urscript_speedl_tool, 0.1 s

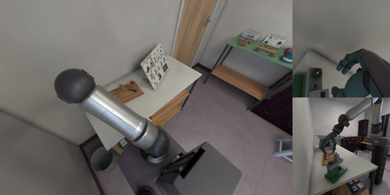R -460 625 521, -1 100 0, -61 0 79, 36, tips 15 21 124, 24 72 125, 6 72 126, -10 40 66, -21 39 60. Base. Camera 805, 0 80 60, 100 0 0

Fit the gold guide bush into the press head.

speedl(in_tool([-0.173, -0.026, 0.120, 0.00, 0.00, 0.05]), a=5)
rq_move(158)
set_thumb([0.000, 0.000, 0.000])
set_index([0.000, 0.000, 0.000])
set_middle([0.000, 0.000, 0.000])
set_ring([0.000, 0.000, 0.000])
set_little([0.000, 0.000, 0.000])
set_base([0.000, 0.000, 0.00])
